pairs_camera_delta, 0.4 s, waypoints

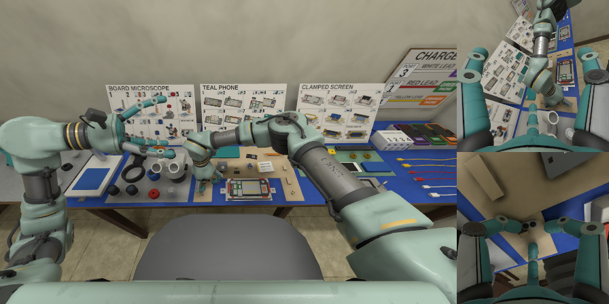R -93 141 669, 4 70 71, 60 55 -58, 39, tips 0 -28 132, 24 14 132, -24 14 132. L -168 -51 399, 90 -10 43, 38 68 -63, 142, tips 0 82 147, 71 -41 147, -71 -41 147. Base. Head 0 49. Camera 599, 0 -66 -75

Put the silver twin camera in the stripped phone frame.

R: position x=+9 y=+0 z=+0 grip=+1 thumb thumb_x=+0 thumb_y=+0 thumb_z=+0 index index_x=+0 index_y=+0 index_z=-1 middle middle_x=-1 middle_y=+0 middle_z=+0 | L: position x=+0 y=+0 z=+0 rotation rx=+0.0 ry=+0.0 rz=+0.0 | base forward=+0 left=+0 turn_left=+0.0 | head pan=-0.1 tilt=-0.1
